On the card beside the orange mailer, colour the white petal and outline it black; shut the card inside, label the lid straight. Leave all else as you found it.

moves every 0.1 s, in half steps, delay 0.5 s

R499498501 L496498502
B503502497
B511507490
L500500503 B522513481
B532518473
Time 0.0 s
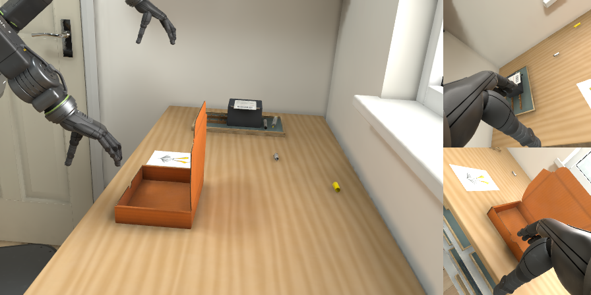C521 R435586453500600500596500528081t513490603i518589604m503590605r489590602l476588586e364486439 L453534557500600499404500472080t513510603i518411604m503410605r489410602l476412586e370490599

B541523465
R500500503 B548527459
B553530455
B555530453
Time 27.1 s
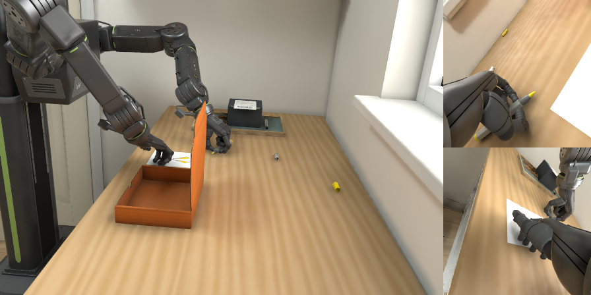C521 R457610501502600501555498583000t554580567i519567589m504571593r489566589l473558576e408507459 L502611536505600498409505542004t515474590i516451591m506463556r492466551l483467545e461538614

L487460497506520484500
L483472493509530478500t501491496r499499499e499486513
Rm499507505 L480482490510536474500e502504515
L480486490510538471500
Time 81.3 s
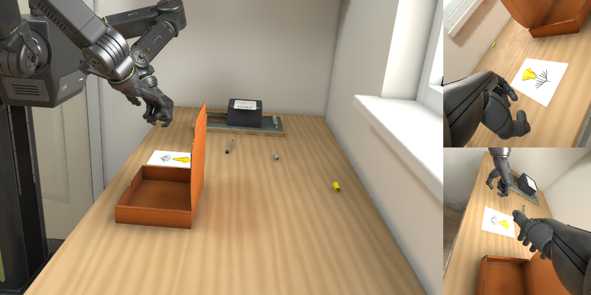C521 R455569475500600500556500583000t554580567i519567589m504571594r489566589l473558576e389475447 L457591538500600500412500548010t515477591i515445591m505463562r492466555l482467550e456514616

R499450501e503452500 L497450503e500454500
R499450501e503452500 L497450503e500452500
R497450500e503452500 L497452503e500454500
R496452502e503454497 L499454501e501454499
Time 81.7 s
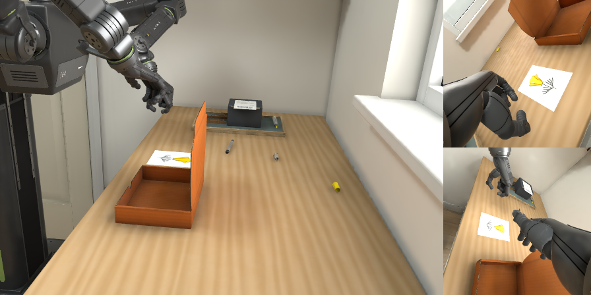C521 R456559475500600500556500583000t554580567i519567589m504571594r489566589l473558576e389466447 L457581538500600500412500548010t515477591i515445591m505463562r492466555l482467550e456505616

R497458503e507456495 L499460501e503458497
R497472503e509466492 L499472501e503468497
R499486501
hold
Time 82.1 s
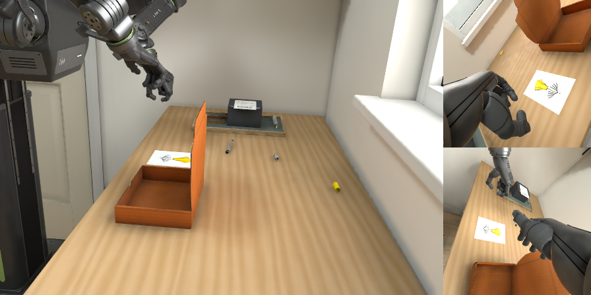C521 R456550475500600500556500583000t554580567i519567589m504571594r489566589l473558576e389457448 L457572538500600500412500548010t515477591i515445591m505463562r492466555l482467550e456496617

hold
hold
hold
Lt501499500i500499501m500500501
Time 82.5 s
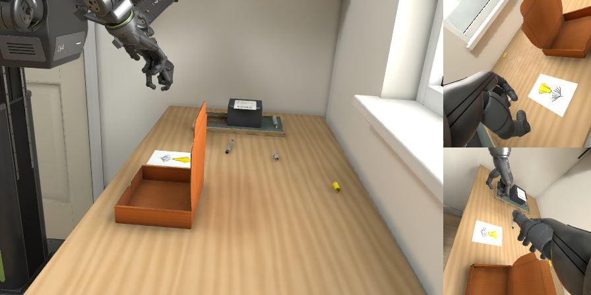C521 R455544475500600500556500583000t554580567i519567589m504571594r489566589l473558576e390451446 L457566538500600500412500548010t515477591i515445591m505463562r492466555l482467550e456490616

Lt516491502i499488506m500499510r500500502l501500501
Lt533476497i498467508m499482535r499498521l500500510
Lt538462487i503447496m498441540r496469544l495488531
Lt524453475i507454489m499414515r494425533l487454534
Lt502457473i507469483m500430492r495420507l481433512
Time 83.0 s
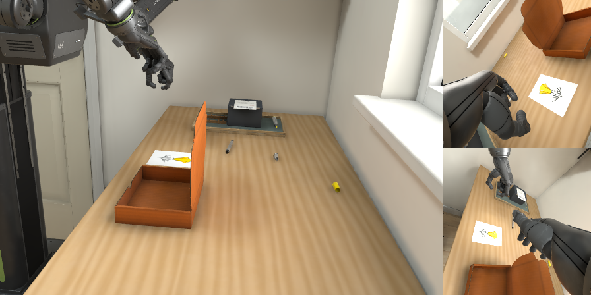C521 R456544475500600500556500583000t554580567i519567589m504571594r489566589l473558576e390451447 L457566538500600500412500548010t515476591i515445591m505464562r492466555l482467550e456490616

Li506487489l487446494
Lt490487490i503496496r500482489l496476489
Lt495497500i501510507m500504502r500497498l501492493
Lt501502502i498530512m500523510r501512507l502501500
